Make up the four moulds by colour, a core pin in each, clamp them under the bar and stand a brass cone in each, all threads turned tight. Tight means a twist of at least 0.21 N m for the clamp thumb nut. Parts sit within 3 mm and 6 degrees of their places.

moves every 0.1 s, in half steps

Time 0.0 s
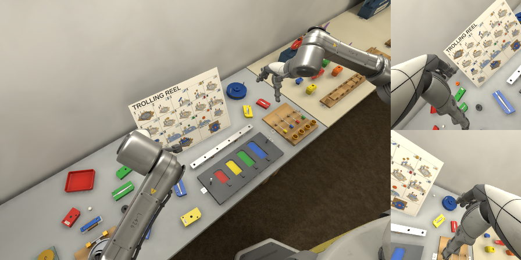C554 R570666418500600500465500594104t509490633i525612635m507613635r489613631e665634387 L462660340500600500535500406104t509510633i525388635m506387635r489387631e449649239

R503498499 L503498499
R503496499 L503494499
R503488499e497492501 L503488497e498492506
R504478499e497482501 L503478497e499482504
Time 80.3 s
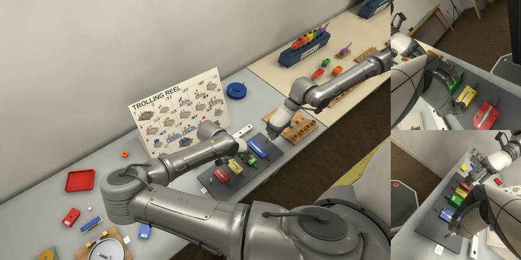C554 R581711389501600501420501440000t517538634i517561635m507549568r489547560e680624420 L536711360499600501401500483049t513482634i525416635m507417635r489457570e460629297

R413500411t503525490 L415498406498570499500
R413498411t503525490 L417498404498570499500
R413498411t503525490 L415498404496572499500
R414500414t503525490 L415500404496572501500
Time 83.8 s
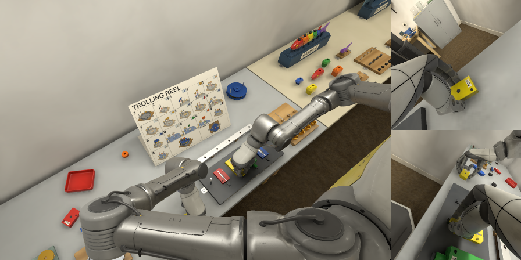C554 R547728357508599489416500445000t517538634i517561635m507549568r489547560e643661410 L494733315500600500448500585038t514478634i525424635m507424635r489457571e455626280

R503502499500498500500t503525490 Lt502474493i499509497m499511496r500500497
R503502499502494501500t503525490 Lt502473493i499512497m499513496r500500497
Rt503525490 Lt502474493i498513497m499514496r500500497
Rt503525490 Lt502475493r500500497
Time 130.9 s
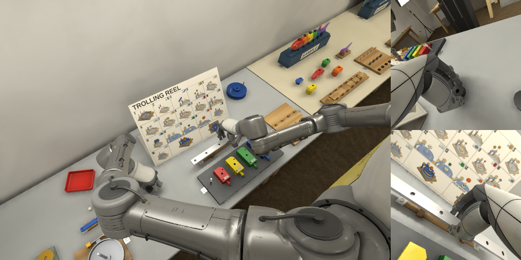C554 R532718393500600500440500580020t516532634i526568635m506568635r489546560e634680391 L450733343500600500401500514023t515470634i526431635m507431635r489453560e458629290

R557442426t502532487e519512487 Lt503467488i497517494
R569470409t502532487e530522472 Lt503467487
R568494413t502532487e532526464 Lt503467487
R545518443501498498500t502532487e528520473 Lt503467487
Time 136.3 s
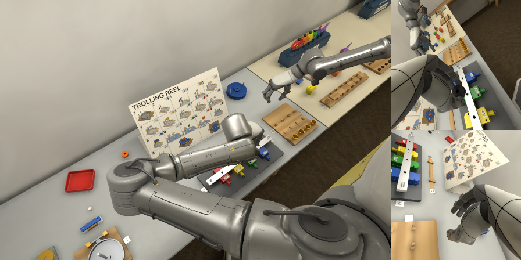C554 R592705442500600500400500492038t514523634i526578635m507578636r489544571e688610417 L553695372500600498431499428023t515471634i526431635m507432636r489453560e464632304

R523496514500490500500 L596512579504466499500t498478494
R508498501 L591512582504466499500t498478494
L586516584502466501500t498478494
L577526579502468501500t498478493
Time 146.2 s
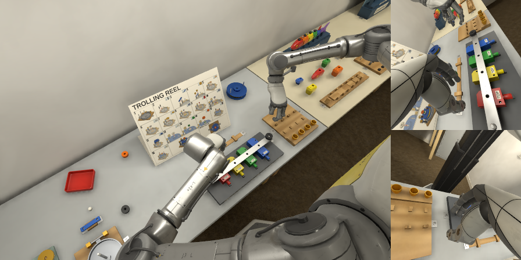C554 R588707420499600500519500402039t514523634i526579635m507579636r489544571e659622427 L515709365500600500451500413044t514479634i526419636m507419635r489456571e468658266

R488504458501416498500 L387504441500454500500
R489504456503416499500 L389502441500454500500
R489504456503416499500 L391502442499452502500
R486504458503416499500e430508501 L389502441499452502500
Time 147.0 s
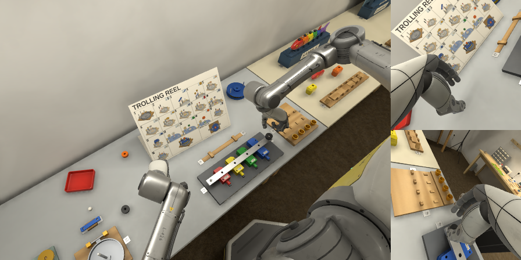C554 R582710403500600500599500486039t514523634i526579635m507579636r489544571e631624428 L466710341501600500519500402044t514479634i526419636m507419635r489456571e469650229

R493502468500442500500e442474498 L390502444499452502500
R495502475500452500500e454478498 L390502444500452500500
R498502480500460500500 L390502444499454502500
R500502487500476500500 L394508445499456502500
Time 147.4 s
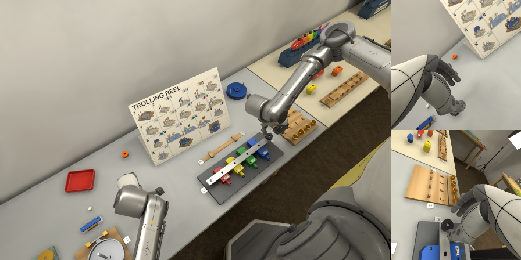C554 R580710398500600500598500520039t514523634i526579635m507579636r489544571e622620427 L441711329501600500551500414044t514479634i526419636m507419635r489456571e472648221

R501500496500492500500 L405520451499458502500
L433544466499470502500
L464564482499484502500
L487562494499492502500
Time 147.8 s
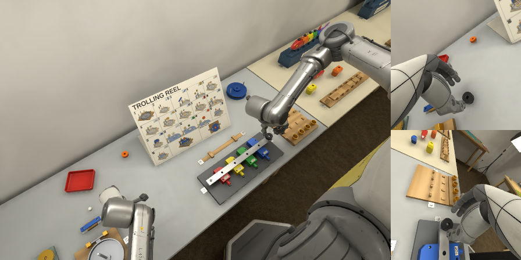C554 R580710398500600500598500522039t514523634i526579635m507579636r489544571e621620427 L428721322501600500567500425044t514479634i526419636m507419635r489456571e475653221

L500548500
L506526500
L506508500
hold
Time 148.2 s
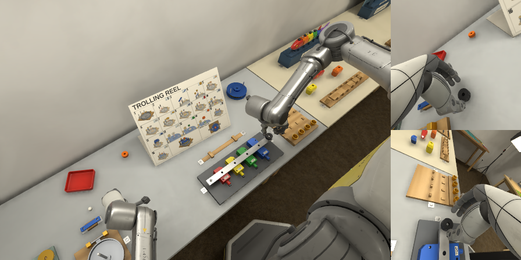C554 R580710398500600500598500521039t514523634i526579635m507579636r489544571e621620427 L428726322500600500567500426044t514479634i526419636m507419635r489456571e477657222

hold
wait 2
R506500502 L505496504
R507500504
R506500502
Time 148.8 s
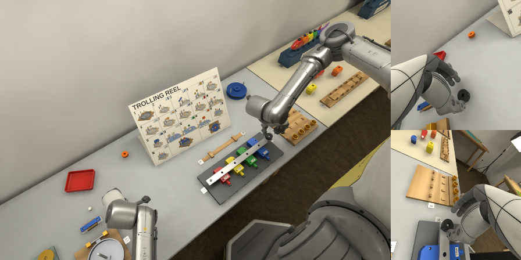C554 R581711398500600500598500521039t514523634i526579635m507579636r489544571e622620427 L429726323500600500567500426044t514479634i526419636m507419635r489456571e477658222

hold
hold
R503502499 L503500499
R503514499 L503512497
R503526499t500501500i500498500m500498500 L506524496498500499500t500498500i500503500m500502500
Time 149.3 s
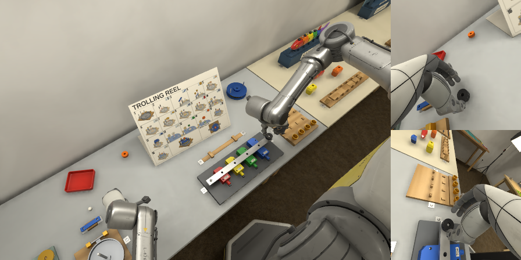C554 R581712398500600500598500521039t514523634i526579635m507579636r489544571e622621427 L429727322500600500567500426044t514479634i526419636m507419635r489456571e478658222

R503532499t501504500i500495500m500494500 L505528497t501495500i500506500m500505500
R503530499 L503526499t501495500i500506500m500505500
R502518501t501504500i500495500m500494500 L503516499t501496500i500506500m500505500
Rt501503500i500495500m500494500 Lt501496500i500506500m500505500
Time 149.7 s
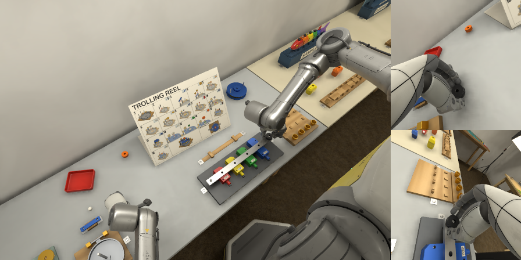C554 R581718398500600500598500521030t515527634i526573635m507573636r489544571e621625426 L429733322501600500567499426033t514474634i526426636m507424635r489456571e479661224

Rt500500501i500495500m500494500 Li500506500m500505500
Rt500498500i500495500m500500499 Lt501496500i500506500m500505500
Rt500505499i499498499m499497498 Lt500501500i500502500m500505500
Rt501515496i499496498m499494497r500500497 Lt500498499i499503499m500501499
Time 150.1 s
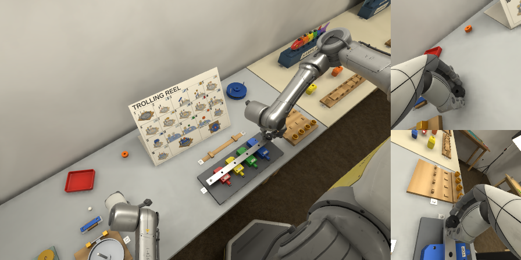C554 R581718398500600500598500521028t515526634i526570636m507571635r489544571e621625426 L429733322501600500567499426027t515473634i526431636m507430636r489456571e479661224

Rt502517496i499495498m500492498 Lt501490498i499505498m500503498r500500498
Rt501515496i499494498r500500497 Lt502480495i499508497m500506497r500500497
Rt501514497r500500497 Lt502477494i498511497m499509497r500500497
Rt501514496i499493498m499492497r500500497 Lt502478494r500500497
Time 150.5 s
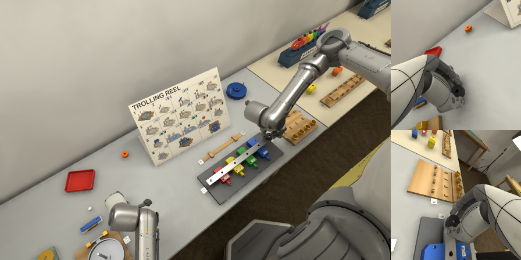C554 R581718398500600500598500521025t515529634i526570635m507570636r489544567e621625426 L429733322501600500567499426024t515471634i526431635m507430635r489456569e479661224

Rt501514496r500500497 L502494501t502479494i498512497m499510497r500500497
Rt501514496r500501497 L502480501t502479494i498512496m500510496r500500497
Rt501514497r500501497 L503462499t501479494r500500497
Rt501514497r500501497 L506434500t501479494r500499497
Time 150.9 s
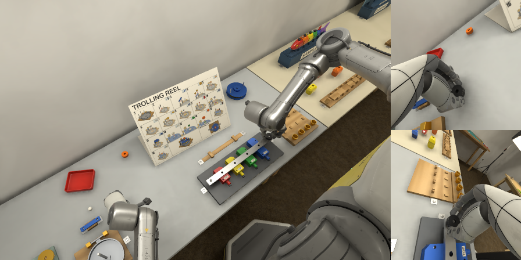C554 R581718398500600500598500521025t515529634i526570635m506569635r489545563e621625426 L429729322500600500567499426024t515471634i526432636m507430635r489456565e478659223

Rt501514497 L514414502t501479493r500499497
Rt501514496r500501498 L541414511500496500500t501479494r500499497
Rt500514496 L567430519500494500500t501479494r500499498
Rt500514496r499501499 L592456527500492500500t501479494
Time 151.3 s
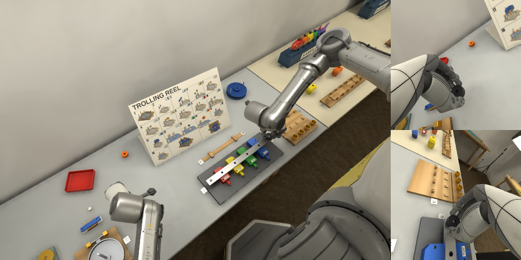C554 R581718398500600500598500521025t515529634i526570635m506569635r489546561e621625426 L437713324500600500569500428024t515471634i526432636m507431635r489455561e476654220

Rt500514497 L611480533500490500500t501479494m500509497r499498499
Rt500514497 L619494536500490500500t501479494
Rt500515497 L620498538498490499500t501479494e530560543
Rt500515496 L618498538498490499500t501479493e532560552
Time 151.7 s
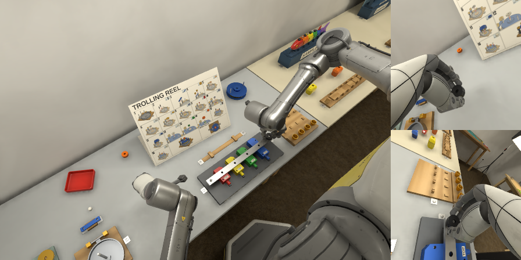C554 R581718398500600500598500521025t515528634i526570635m506569635r488546560e621625426 L461710331500600500574500433024t515471634i526432636m507430635r488453560e483666225

Rt500515496 L619498536500490500500t501479493e539564556
Rt500515496 L619500536501490498500t501479493e545566563
Rt500514496 L619498536501490498500t501479494e549562570
Rt500514496 L619498536500490500500t501479494e553560576
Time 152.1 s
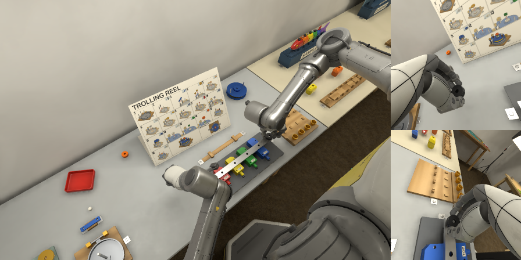C554 R581718398500600500598500521025t515529634i526570635m506569635r488546560e621625426 L486710339500600501579500439024t515471634i526432636m507430635r488453560e493680238

Rt500515496m500493498 L617500535498492499500t501479494e559556578
Rt500515496 L613500534498492499500t501479494e561550578
Rt500515496 L603502531500492500500t500479494e562540570
Rt500515496 L569512520500494500500t500479494e543524543
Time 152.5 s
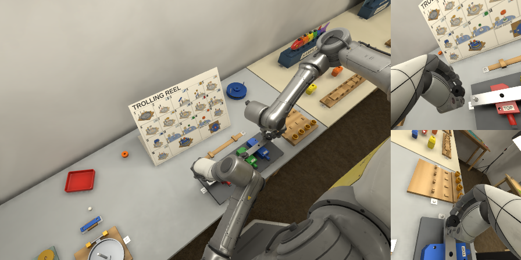C554 R581718398500600500598500521025t515528634i526569635m506569636r488546560e621625426 L510710346499600500583501445024t515471634i526432636m507430635r488453560e506691253

Rt500516496 L533520508t500479494
Rt500519495i498493498m500492497 L510516501t500479494
Rt500521494i498492498m500491497 L503506499501500498500t500479494
Rt499515496i499495499m500494498 Lt500479494
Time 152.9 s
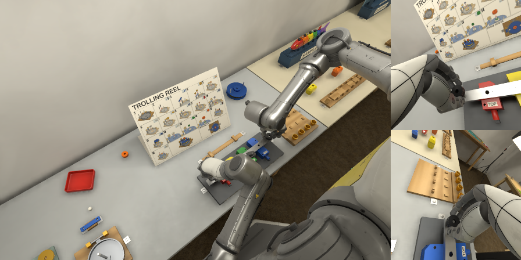C554 R581718398500600500598500521025t515528634i525569635m507569635r488546560e621625426 L514714348500600500584500446024t515471634i526432636m507431635r488453560e510692255

Rt499515496i499494499 Lt500479494
Rt499515496 Lt500479494
Rt499516495m500493497 Lt500479494
Rt499515496 L499498497t500479494
Rt499515496m500494498 L499500497t500479494
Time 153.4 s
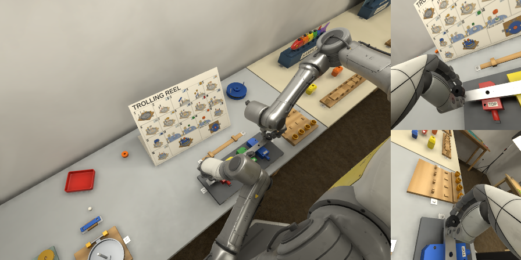C554 R581718398500600500598500521025t515528634i525569635m507569635r488546560e621625426 L514714348500600500584500446024t515471634i526432636m507431635r488453560e509692254

Rt499515496 Lt500479494i499511497
Rt499515496 Lt500479494
Rt499515496 Lt500479494
Rt499515496 Lt500479494m499509496
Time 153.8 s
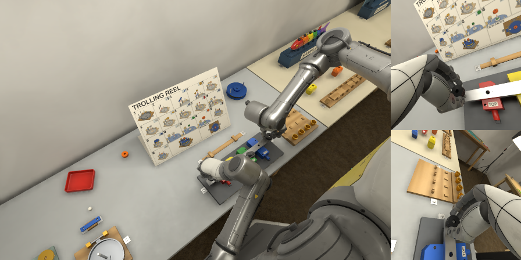C554 R581718398500600500598500521025t515528634i525569635m507569636r488546560e621625426 L514714348500600500584500446024t515471634i527432636m507430635r488453560e509692254

Rt499515496 L501500498t500479494
Rt499515496 L501506496498500499500t500479494
Rt499515496 L501510496t500479494
Rt498515496 L503510499t500479494
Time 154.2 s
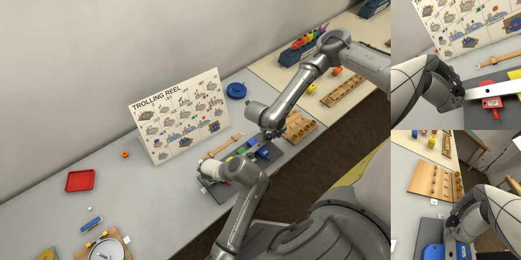C554 R581718398500600500598500521025t515528634i525569635m507569636r488546560e621625426 L513715347500600499584499446023t515471634i527432636m506431635r488453560e510692254

Rt498515496 L503508499t500479494
Rt498515496 Lt500479494
Rt498515496 L501500498t500479494
Rt498515496 Lt500479494
Rt498515496 Lt499479494
Rt498515496 L501500498t499479494
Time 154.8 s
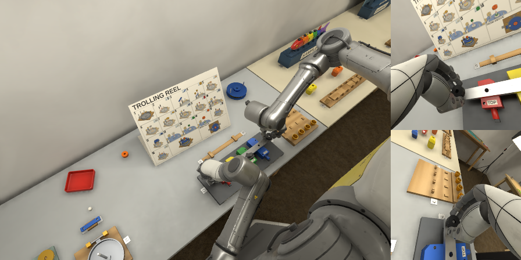C554 R581718398500600500598500521025t515528634i525569635m507569636r488546560e621625426 L514716347500600499584499446023t515471634i527432636m506431635r488453560e510692253

Rt498515496 L501504498t499479494
Rt498515496 L501508498t499479494
Rt498515496 L501510498t499479494
Rt498515496 L503508499t499479494
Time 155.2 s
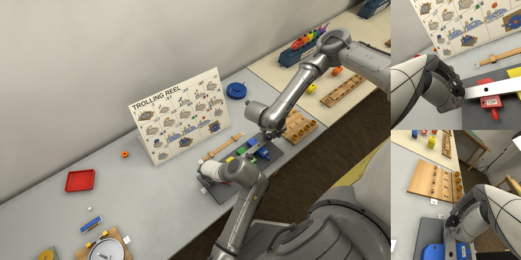C554 R581718398500600500598500521025t515528634i525569635m507569636r488546560e621625426 L513718347500600499584499446023t515471634i527432636m506431635r488453560e510692253

Rt498515496 Lt499479494
Rt498516496i499494498 Lt499479494
Rt498515496 Lt499479494
Rt497515496 Lt499479494
R503498499500520500500t497515496 L501498498500526500500t499479494
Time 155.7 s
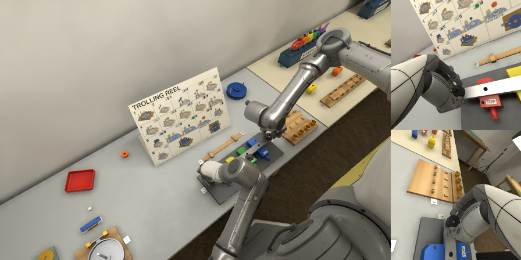C554 R581718398500600500598500520025t515528634i525569635m507569636r488546560e621625426 L514719347500600499583499444023t515471634i527432636m506431635r488453560e510692253

R503498499500554500500t497515496 L500498500502570501500t499479494e412450455
R501498498500580500500t497517496 L501500498502602501500t499479494
R501498498500588500500t498519495i499493498m500493497 L501498498501612498500t499479494m500508497e361394456
R501500498500590500500t498521494i499492498m500492497 L503498499501614498500t499478493
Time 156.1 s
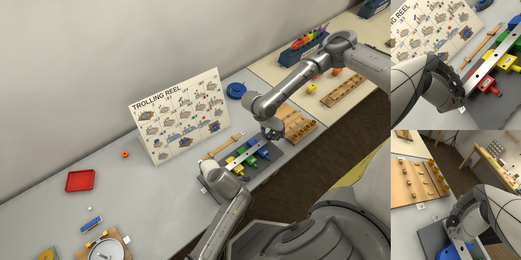C554 R581718398500600500593500463025t515528634i526569635m507569635r488546560e626627426 L514719347499600499524500403023t515472634i527432636m506431635r488453560e488677243

R503500499499590502500t498522494m500491497 L503498499501614498500t499478493
R503498499499588502500t498521494 L503498499501614498500t499478493
R503500499499588502500t498521493i498491497e560502502 L503498499499612497500t499478494
R503500499499584502500t498521493 L503498499499608496500t499479494
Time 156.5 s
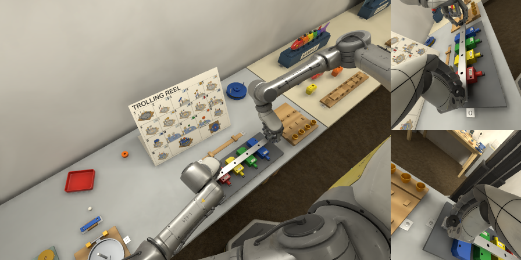C554 R581718398500600500551500414024t515529634i526569635m507569636r488546560e638628427 L514719347499600500443499418023t515472634i527433636m506431635r488453560e463648250

R503498499499576502500t498521493 L501498498499598496500t499479494
R503498499499572502500t498521494 L498498499499590497500t499478494m500507498
R503500499499572502500t498521494 L498498499498590499500t499478494
R503500499499572502500t498521494e563496493 L500498500500594500500t499478493i497511496
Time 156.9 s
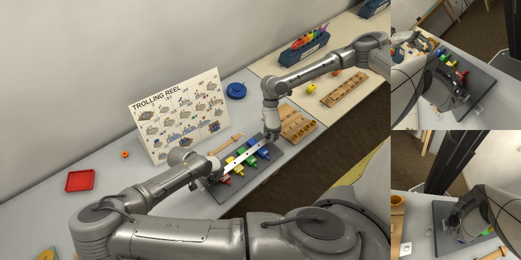C554 R581718398500600500498500400024t515529634i526569635m507569636r488546560e652628426 L514719347499600501404500472023t515471634i527432636m506430635r488453560e453622275

R503498499500576500500t498521494 L500498500498600499500t499480494m500509497
R501500498502582501500t498521494 L501496498498608499500t498480494
R502500501501586503500t497521493 L503496499497612501500t498480494i498513496
R502500501501588503500t497521494 L503498499497614501500t498480494
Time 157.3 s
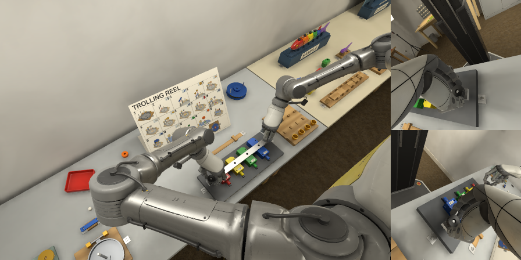C554 R580718398501600500440501420024t515529634i526570635m507570636r488546560e668627423 L514719347500600501413500549023t515471634i526432636m506431635r488453560e458622295

R502500501501588503500t497520494m499490496 L503496499497614501500t498479494e544504600
R503500499501588503500t497520494 L503496499499614502500t498479494m500508497
R501500496501588503500t497519494 L502496501499614502500t498478494i498511497e547492589
R501500496501588503500t497519494 L501496498499614502500t498478494
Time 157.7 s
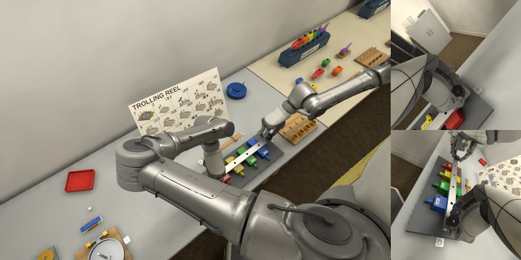C554 R580718398501600499404501473024t515529634i526570635m507569635r488546560e684635414 L514719347501600501478500598023t515471634i526432636m507431635r488453560e466622313

R501500498502588501500t497520494 L501496498499614502500t498479494i498512496e543488568
R499500497504588501500t497519495m500491497 L501496498499614502500t498480494i498511496
R501500498504568501500t498509498i499495499m500496499 L501496498499586502500t499490498i499505499m500504499
R501498498504534501500t500501500i500501500m500500501 L503496499501542503500t500499500i500499500m500499500
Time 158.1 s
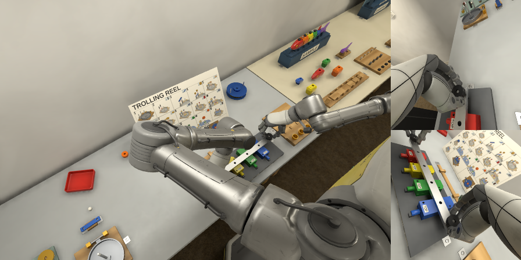C554 R581718398500600499404500526025t515529634i526571635m507570636r488546560e693657396 L513719347501600500545500589025t515472634i527431636m507430636r488453560e473620323

Rt500499500m500500499 Lt500501500
Ri500501500m500500499 Li500499500
R501500498t500500499m500501500 Lt500501500m500499500
Rt500499500i500502500m500502500 L501498498t500501500i499499500m500499500
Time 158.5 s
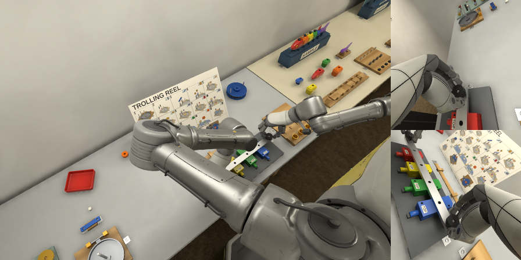C554 R581718398500600500404500528029t515527634i526572635m507571636r488546560e693659394 L514718347500600500547500588028t515473634i527429636m507428636r488453560e473619324

Rt499495500i500505500m500506500r500500501 Lt499504499i499495499m500495499r500501501
Rt499494500i500507500m500507500r500498505 Lt499506500i499490499m500493500r500502505
Rt499497500i500505500r501497507 Lt499504500m500494500r501503507
R497498495i500502500r501498507 L499498496t500501500i500496500r501502507
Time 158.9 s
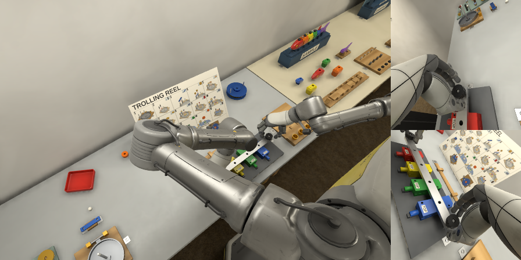C554 R581718398500600500404500528040t514522634i526579635m507578636r489544566e693659394 L514718347500600500547500588041t514478634i526420635m507422636r489456566e473619324

Rr500499506 Lt500499500i500501500r500501506
Rr500500504 Lr500500504
L499500497r500500502
hold
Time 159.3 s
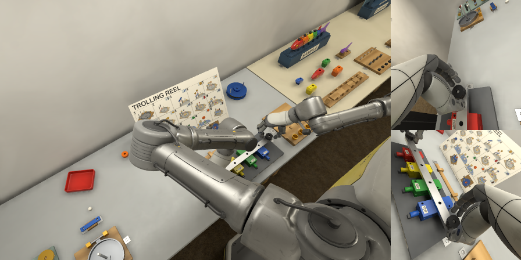C554 R580718398500600500404500528040t514522634i526579635m507579636r489543571e692659394 L514718347500600500547500588040t514477634i526421635m507421636r489456571e473619324

R499498497500494500500 L499500497500492500500
R499498496500464500500 L501498498500454500500
R497498495500430500500 L501498498500412500500e480510471
R499498497501414498500 L499500497500392500500
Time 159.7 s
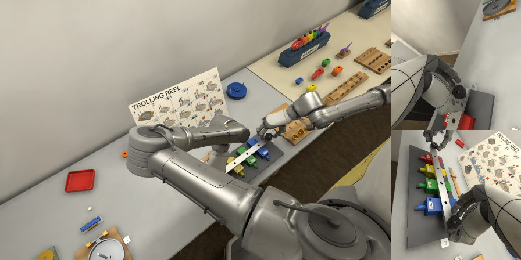C554 R580719397500600501400500493040t514522634i526579635m507579636r489543571e691650402 L514718347499600500506500600040t514477634i526421635m507421636r489456571e471621321

R500496500498412499500 L499500497501388498500
R500496500498412499500e421384590 L499498497501386498500e459508432
R500494500500412500500 L499498496501386498500
R502494501500412500500 L501498498501386498500
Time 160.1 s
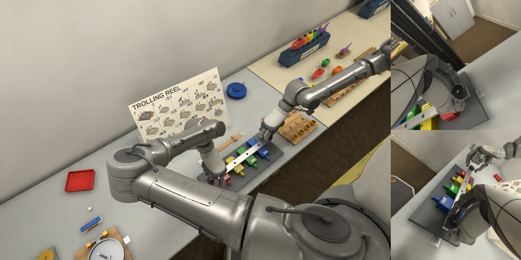C554 R580719398500600502425501434040t514523634i526579635m507579636r489543571e676627420 L514719347499600500429500571040t514477634i526422635m507421636r489456571e463623307

R501492498498412499500 L501498498503386499500e461502406
R500494494497410497500 L499498497503386499500
R497494495499410497500 L499498497503388499500e470492404
R499496497499416497500 L499498497503394499500
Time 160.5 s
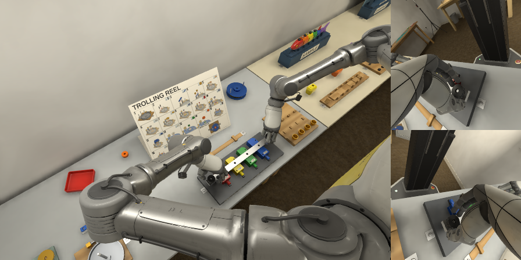C554 R580718398499600501480500402040t514522634i526579635m507579636r489543571e659623427 L513719347499600499400499495040t514477634i526422635m507421636r489456571e455622287

R501498498499422497500 L501498498503402499500
R501498496501424498500 L503498499503406499500e498548394
R501498496501426498500 L505496497503406497500
R501498498501424498500 L506498496504402499500
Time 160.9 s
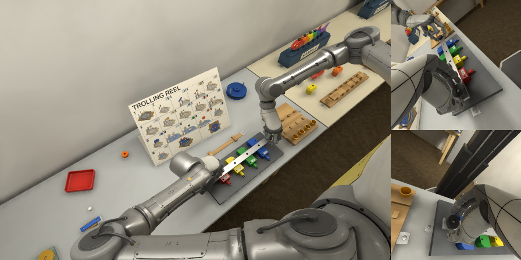C554 R580718398499600500535500406040t514523634i526579635m507579636r489543571e645625428 L513718347500600498427499432040t514477634i526422635m507421636r489456571e454630265

R501498498501418498500 L505498497504396501500
R501498498501412498500t500502500i500498500m500498499 L503498499504390501500t500498500i500502500m500502500
R500498500503410499500t500504500m500497499e426496495 L500498500504386501500t500495499m500503499
R502500501503410499500t500499500i499500500m500499500 L500498500503384503500t500499500i499500500m500501500
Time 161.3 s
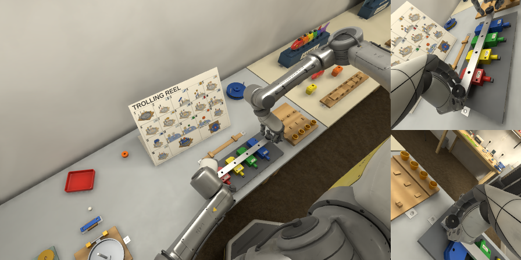C554 R580718398499600500585500447036t514525634i526577635m507577635r489543571e631625427 L513719347501600499500499400035t514474634i526423635m507423635r489456571e471660244

R502498501501412498500t500502500i500497500m500497500 L500498500503384503500t500498500i500503500m500503500
R502498501500412500500t501504500i500495500m500495500 L500498500501386504500t500497500i500505500m500504500
R503500499502410501500t501504500m500495500e456488494 L503498499501386504500m500505500
R500498500502420501500t501504500i500495500m500495500 L504498499501398504500t500501500i500505500m500505500
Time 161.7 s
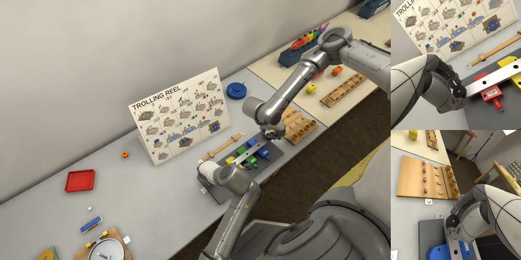C554 R581718398500600500600501509029t515527634i526573635m507572635r489543571e621623426 L513719347502600501574499433029t515473634i526428635m507428635r489456571e499686247

R501498498503454499500t500499500i500495500m500495500 L504498499499442504500i500505500m500505500
Rt500501500i500499500m500499500 Li500505500m500505500
Rt501510498i499496499m500497498r500500498 L501498498499498502500t500497500i500501500m500501500
Rt502519495i499493498m500494497r500500497 Lt501489498i499504498m500504498r500500498
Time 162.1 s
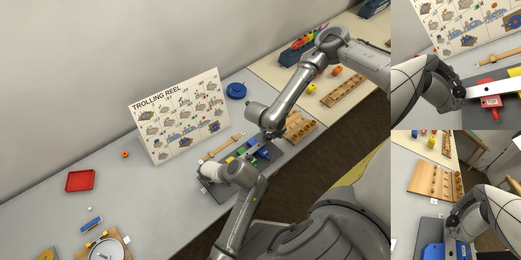C554 R581718398500600500598500521026t515529634i526571636m507570635r489543570e618623426 L513718347500600500584500445027t515474634i526430636m507431636r489456571e509692252

Rt502521494i499490497m499491496r500500497 Lt502481495i499508497m500507496r500500497
R501498498500514500500t501519495r500500497 L501498498500514500500t502480495i498511497m500509496r500500497
R501498498500556500500t501520494i498488496m500489496r500500497 L500498500500554500500t501480495i498512497m500510496r500500497e429458467
R501498498499594502500t501520495i498489497m500490497r500500497 L500498500500592500500t501480495r500500497
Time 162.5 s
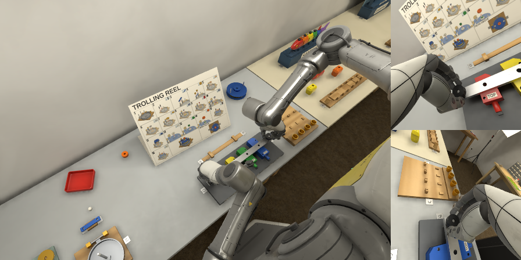C554 R580718398500600501600500494024t515530634i526571635m507569635r489543566e619623426 L513719347500600499566500425024t515472634i525431635m507432635r489456567e503688249

R501498498499610502500t501520494r500501497 L503498499500610500500t501480495r500500497e366398453
R501498498498612499500t501520494r500501497 L503498499501614498500t501479494r500499497
R501498498498612499500t501520494r500501497 L503498499501614498500t501480494r500499497
R503498499499612502500t501520494e582504505 L503498497501614496500t501480494r500499497
